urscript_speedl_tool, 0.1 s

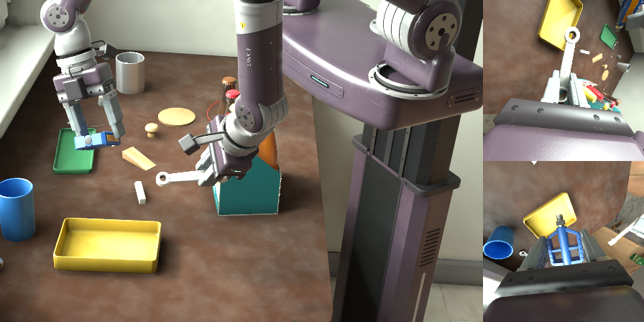R -217 719 1266, 31 92 -24, 90 -36 -23, 64. L -19 726 1158, -36 82 45, -21 -54 81, 19. Base. Camera 951, 3 52 86, 100 -6 0

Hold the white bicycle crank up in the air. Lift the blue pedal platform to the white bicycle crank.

speedl(in_tool([-0.087, 0.096, -0.040, -0.04, -0.46, -0.20]), a=5) # right
rq_move(108) # right
speedl(in_tool([0.100, -0.006, -0.084, -0.07, -0.23, 0.72]), a=5) # left
rq_move(254) # left
set_base([0.000, 0.000, 0.00])
